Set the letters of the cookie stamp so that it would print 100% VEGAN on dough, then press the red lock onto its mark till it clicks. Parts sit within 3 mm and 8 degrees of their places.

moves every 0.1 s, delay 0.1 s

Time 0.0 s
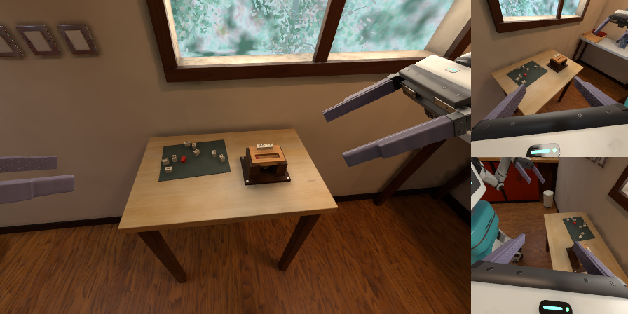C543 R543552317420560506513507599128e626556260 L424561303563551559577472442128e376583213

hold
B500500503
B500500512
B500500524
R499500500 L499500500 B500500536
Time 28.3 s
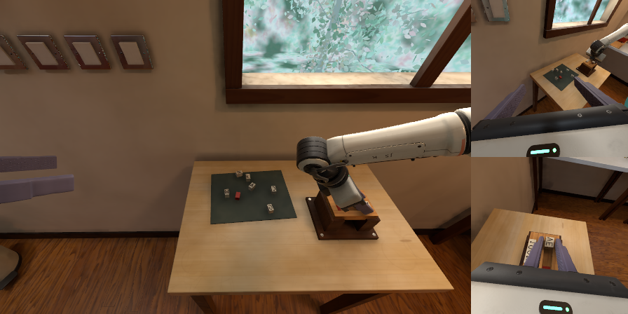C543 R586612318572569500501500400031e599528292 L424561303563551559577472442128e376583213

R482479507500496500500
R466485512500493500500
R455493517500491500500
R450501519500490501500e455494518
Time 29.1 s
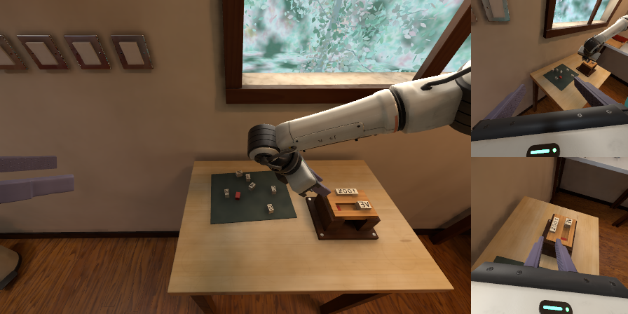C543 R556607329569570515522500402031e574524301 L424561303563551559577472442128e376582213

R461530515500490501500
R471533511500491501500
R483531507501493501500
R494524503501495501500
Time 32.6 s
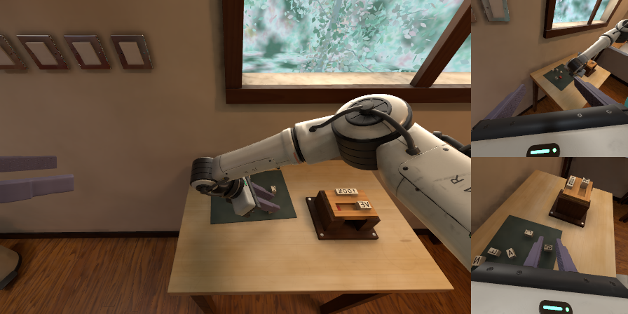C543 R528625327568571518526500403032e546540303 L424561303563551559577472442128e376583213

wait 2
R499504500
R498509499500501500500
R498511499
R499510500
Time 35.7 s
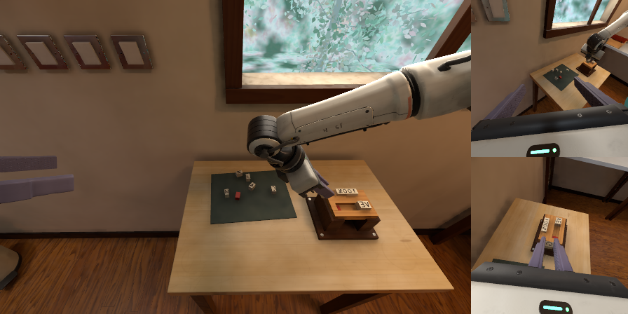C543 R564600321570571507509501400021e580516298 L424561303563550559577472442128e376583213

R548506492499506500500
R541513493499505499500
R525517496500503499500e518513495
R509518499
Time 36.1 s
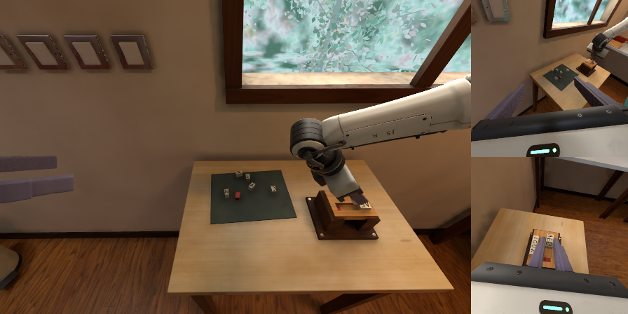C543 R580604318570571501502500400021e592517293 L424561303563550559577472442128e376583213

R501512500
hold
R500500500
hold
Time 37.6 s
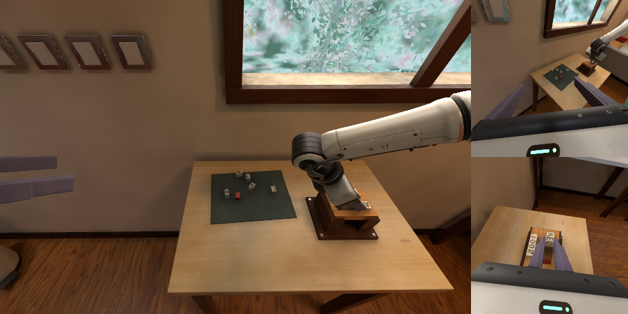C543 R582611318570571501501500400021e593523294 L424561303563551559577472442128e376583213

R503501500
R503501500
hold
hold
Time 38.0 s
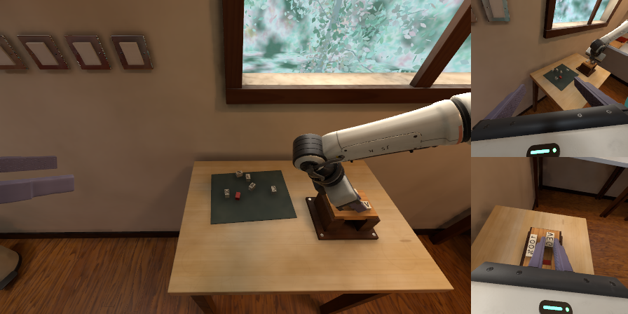C543 R582612318570571501501500400021e594523294 L424561303563551559577472442128e376583213

R500501500500500500510
hold
hold
hold
hold
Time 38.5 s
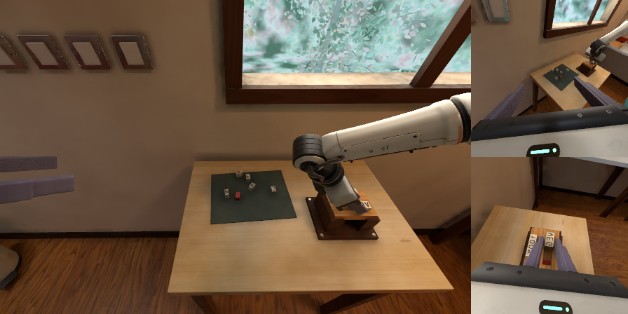C543 R582612318570571501501500400031e594523294 L424561303563551559577472442128e376583213

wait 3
R500491500500499500500
R499482501500496500500
R493483504500490500500
R486488507500485500500
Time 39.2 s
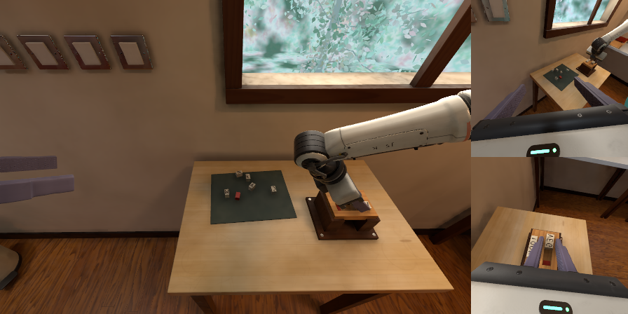C544 R582608318570571503503500400031e595521293 L424561303563551559577472442128e376583213

R481492510500482500500
R480495511500482500500
R480497510500482500500
R480498510500482500500e491493502
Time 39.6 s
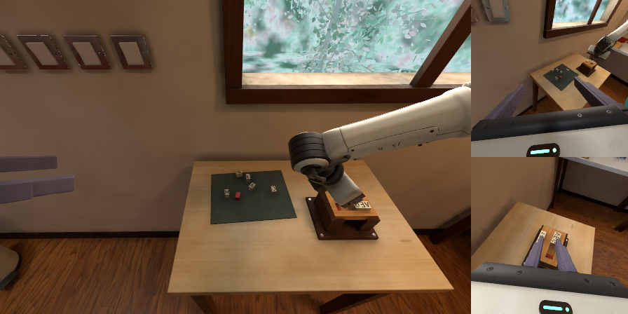C543 R574604323567571522531500405031e592517294 L424561303563551559577472442128e376583213

R480499510500481500500e490494502
R480499510500481500500e493495501
R480500510500482500500
R480501510500482500500
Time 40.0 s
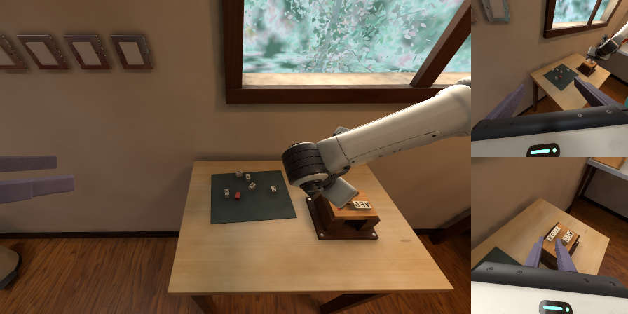C543 R566604327559571538554500416031e589515294 L424561303563551559577472442128e376583213

R479501510500482500500
R479501510500481500500e505508500
R479501510500481500500e509508499
R480503509500482500500
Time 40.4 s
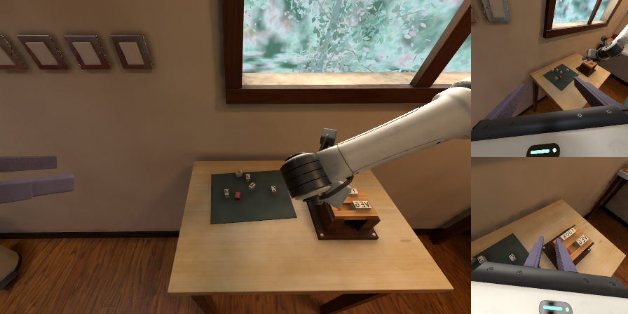C543 R556604331545571554577499437031e590517295 L424561303563551559577472442128e376583213

R479502510501482500500
R479502510500481501500
R480503510500482501500
R480504509500482500500
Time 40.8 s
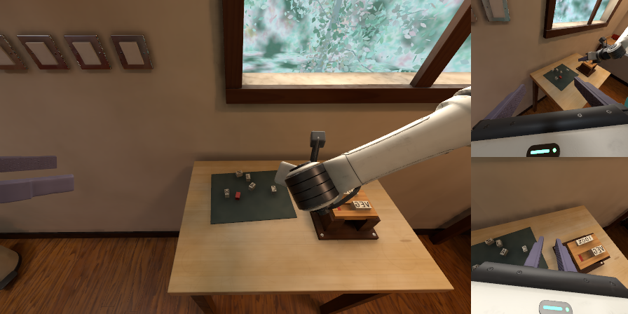C543 R547605336528571565592500460031e591516294 L424561303563551559577472442128e376583213

R479504508500481500500
R479504509500481500500e513508496
R479504509500482500500e514509496
R480505509500482501500e516511494
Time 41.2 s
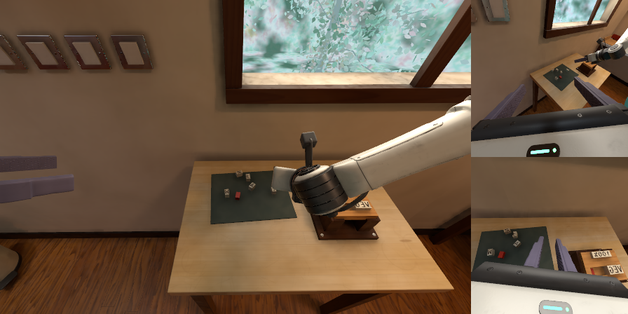C543 R539607339512571570599499484031e594518293 L424561303563550559577472442128e376583213

R480506509500481501500e517513493
R480506508500481501500e516516493
R480506508500482500500e515519494
R480507508501482500500e514520494
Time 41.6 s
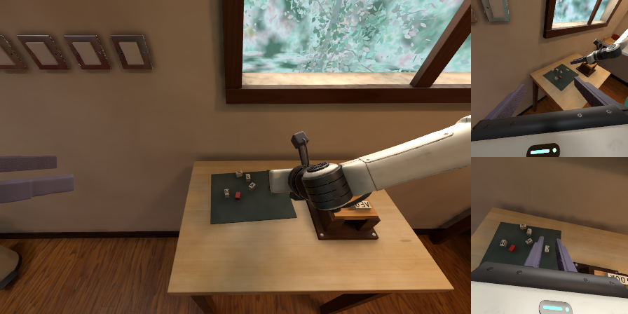C543 R530609343492571570599500512031e600523291 L424561303563551559577472442128e376583213

R480508508501481501500e514516493
R481508508500481501500e512516493
R482509508500482500500e509517495
R482511507500482500500e506513497
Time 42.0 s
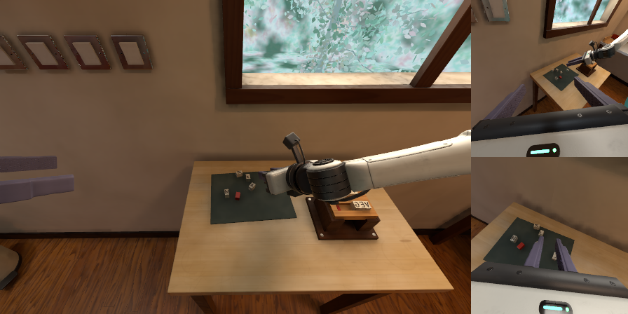C543 R520613347471571565591500542031e606533288 L424561303563551559577472442128e376582213

R483512506500481501500e503511498
R484514506500481501500e500508500
R486517504500481500500e497505504
R489518503500482500500e493503506
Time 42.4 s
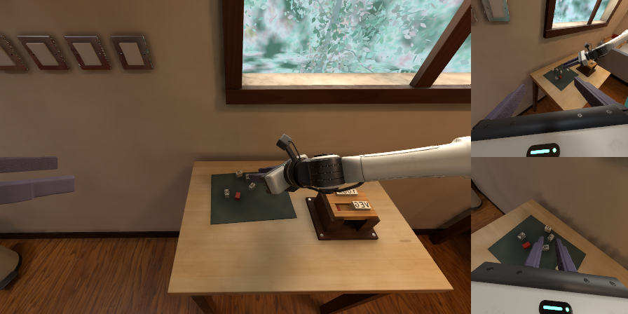C543 R513619350454571554576500565031e605537288 L424561303563551559577472442128e376583213

R493516501500486501500e494501505
R497513501500490501500e496502503
R499508500500494500500e497503502
Re499500501
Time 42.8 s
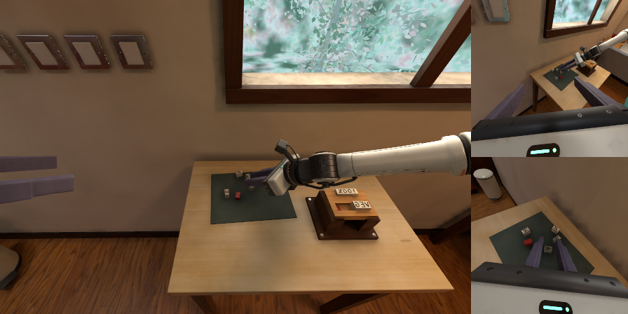C543 R510625350444570544563501578031e603537290 L424561303563551559577472442128e376583213

hold
hold
hold
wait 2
R500506500500501500500
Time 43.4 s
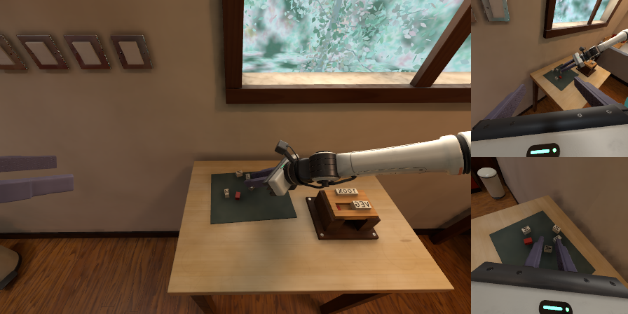C543 R510625350444570543561500579031e603537290 L424561303563551559577472442128e376582213

R501511499
R501512499500501500500
R500510500
R500506500
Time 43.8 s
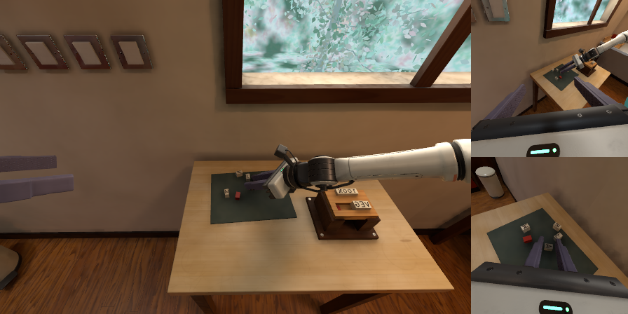C543 R510629350444570544562501578031e603541289 L424561303563551559577472442128e376582213

hold
R500500500
R500500500500500500482
hold
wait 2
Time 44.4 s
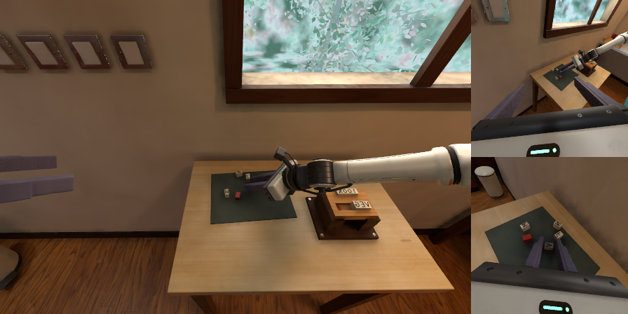C543 R510630350444570544562500578031e604542289 L424561303563551559577472442128e376582213

hold
hold
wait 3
Re504509496
Re506518493
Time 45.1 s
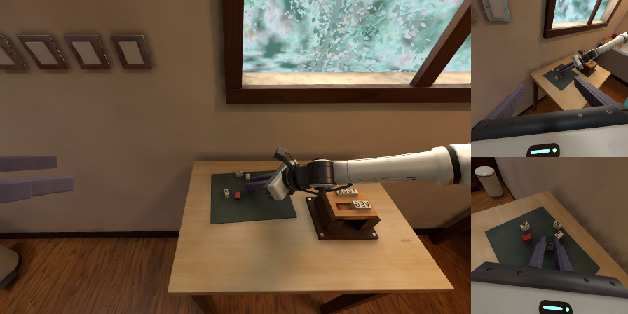C543 R510630350444570544562500578021e604544289 L424561303563551559577472442128e376582213

Re507521491
R500500500e507522490
Re505524490
Re505523489
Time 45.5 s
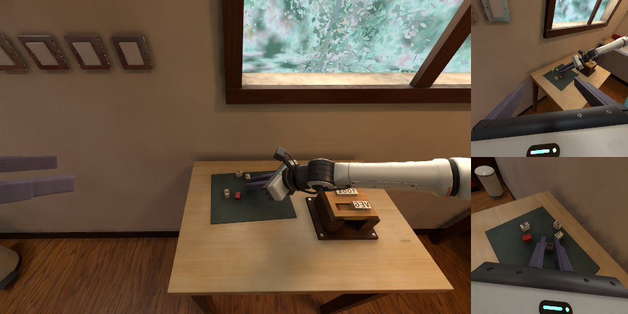C543 R510630350444570544562500578021e607553285 L424561303563551559577472442128e376583213

Re504522489
Re503524488
Re501525488
Re500524488
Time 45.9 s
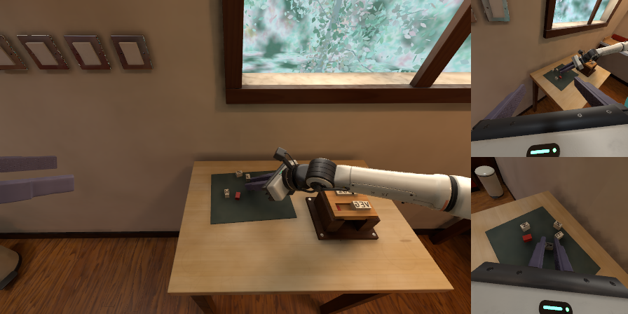C543 R510630350444570544562501578021e608561281 L424561303563551559577472442128e376583213

Re498524488
Re496525487
Re495525487
Re494525487
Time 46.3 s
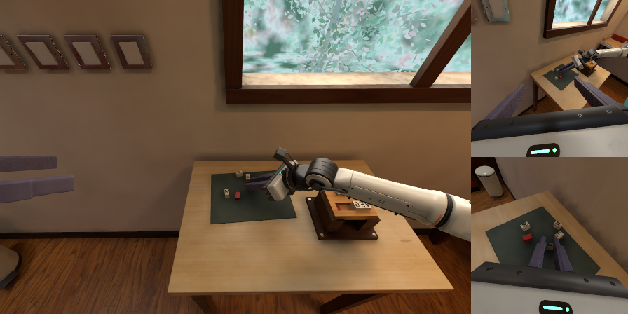C543 R510630350444570544562501578021e607571276 L424561303563551559577472442128e376583213

R500493500e496515491
R500483500
R504471498500497500500
R510462495500492500500
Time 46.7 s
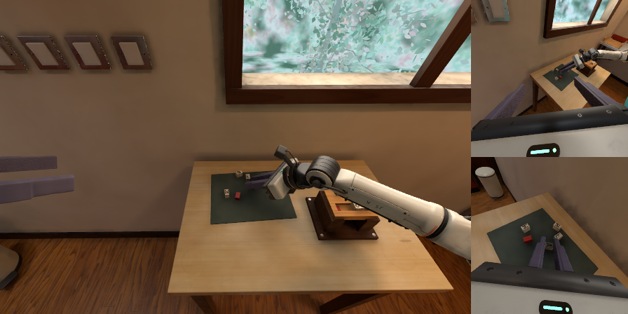C543 R510627350444570544562500578021e606578272 L424561303563551559577473442128e376583213

R521460489500489500500
R532465483500487500500
R540471479500486500500
R544477478499486500500
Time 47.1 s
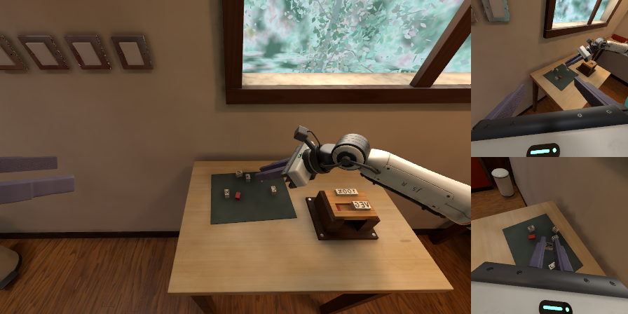C543 R519611345439570536551500586021e616567269 L424561303563550559577472442128e377583213

R546483477499486500500
R548487476499486500500
R549490475499487500500
R550493475499487500500
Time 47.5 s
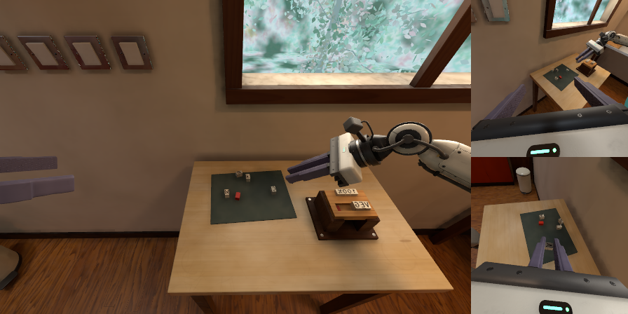C543 R542602334432570521530500595021e629556255 L424561303563550559577472442128e376583213

R550497476500486500500
R550500475500486501500
R548506476499487500500
R544511479499488500500
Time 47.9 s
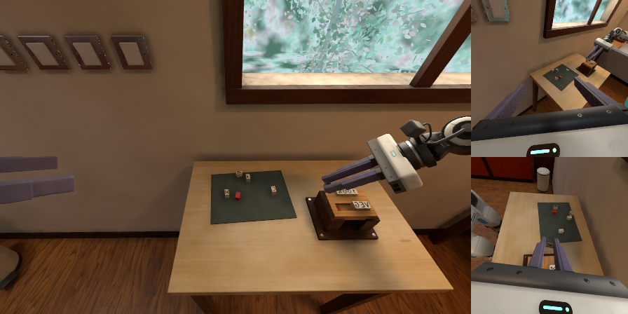C543 R563601324429570508510499599021e633549246 L424561303563550559577472442128e376583213

R530517485499491500500
R515521492499495499500
R504517497
hold
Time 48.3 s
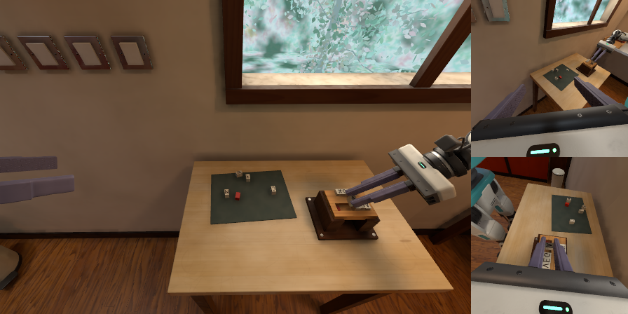C543 R574607318428570500499500600021e633550245 L424561303563551559577472442128e376583213

hold
hold
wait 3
R501501500
R501502501500499500500
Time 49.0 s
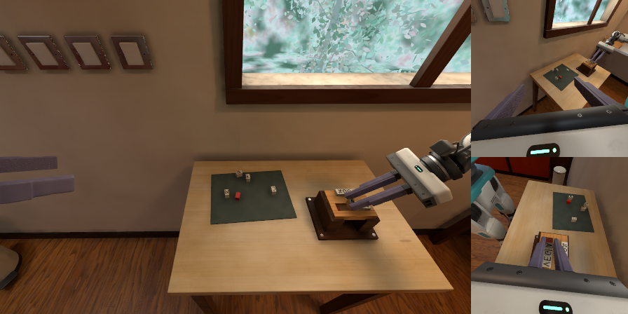C543 R574609318429570499499500600021e633550245 L424561303563551559577472442128e376583213

R501503501
R500504501
R500505500
R500506500
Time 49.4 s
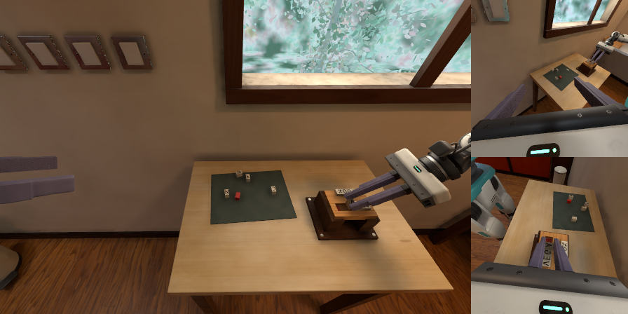C544 R574610319429570499498500600021e633551246 L424561303563551559577472442128e376583213

R501506500
R501505500
R502502500
R503501500
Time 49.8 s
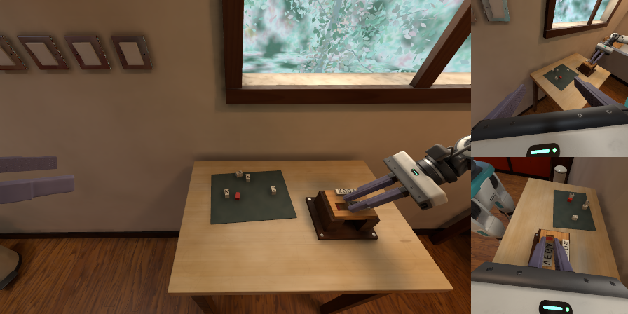C543 R574612318429570499498500600021e632552246 L424561303563551559577472442128e376583213

hold
hold
hold
R501501500500500500510
hold
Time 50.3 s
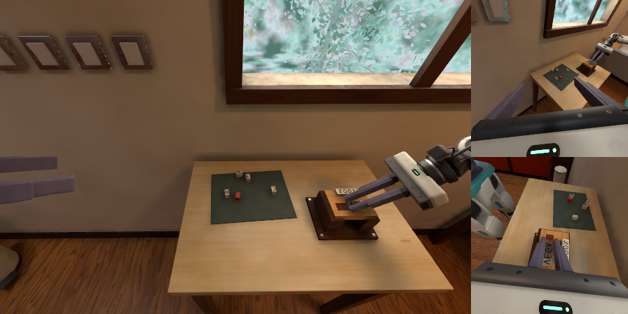C543 R575612319429570499498500600021e632552246 L424561303563550559577472442128e377583213

hold
hold
hold
hold
R499491501
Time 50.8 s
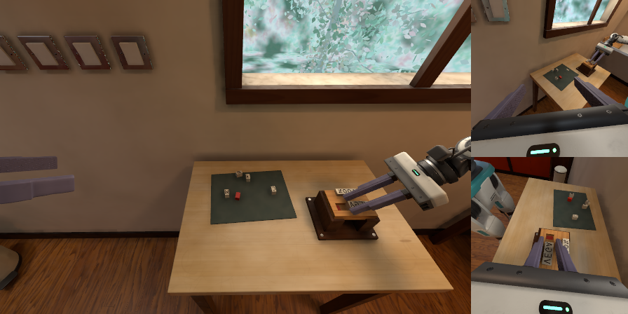C543 R575612318429570499498500600031e632552246 L424561303563551559577472442128e376583213

R497482502500502500500
R485481509500508500500
R472485518500513500500
R463491523500516501500
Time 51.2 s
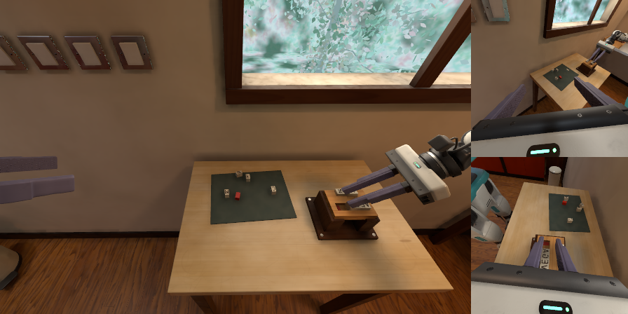C543 R569605323429571506509500600031e633550246 L424561303563551559577472442128e376583213

R459495525501517501500
R459499526501518501500
R459500527500518501500
R459502527500518501500
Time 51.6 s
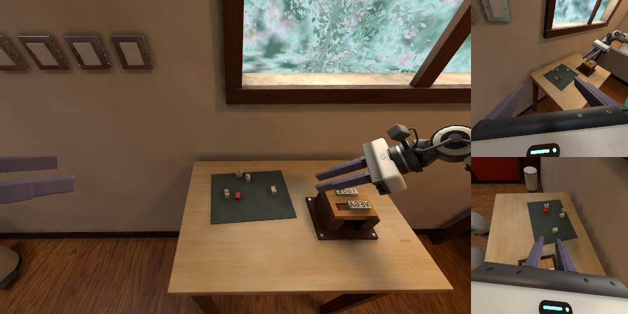C543 R553604332432570522531500595031e632553248 L424561303563551559577472442128e376583213

R459503526501518500500
R459505526501519500500
R459506526501519501500
R460507526501518501500
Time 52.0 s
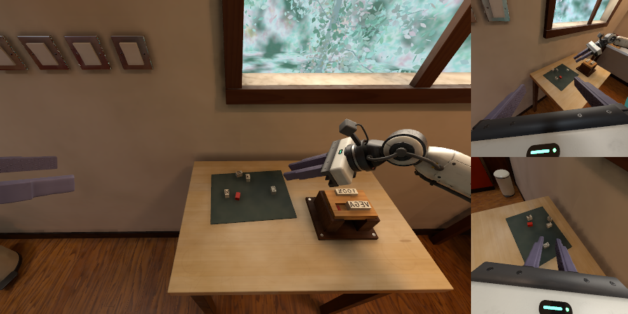C543 R533606345441569542559501581031e623562261 L424561303563551559577473442128e376583213

R461508526501518500500
R461510526501518500500e463525532
R461513526501519500500e458526530
R462516525501519500500
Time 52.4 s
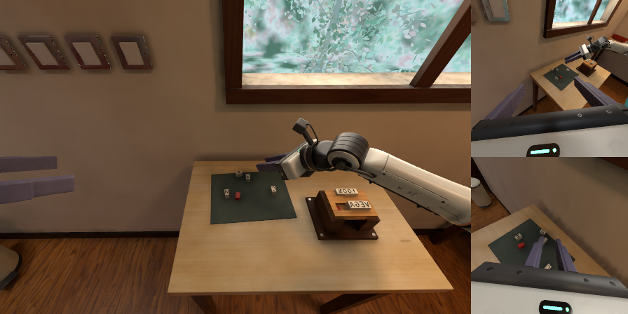C543 R518609355452568555575500566031e613569271 L424561303563551559577473442128e376583213

R464519524501518500500
R470524521501517500500
R476528516501516499500
R486527509500512499500
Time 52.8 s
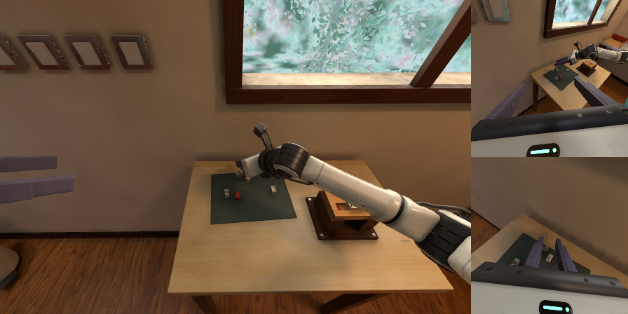C544 R503618364467568566590501544031e591581281 L424561303563551559577473442128e376583213

R494521504500508500500
R500514501
hold
hold
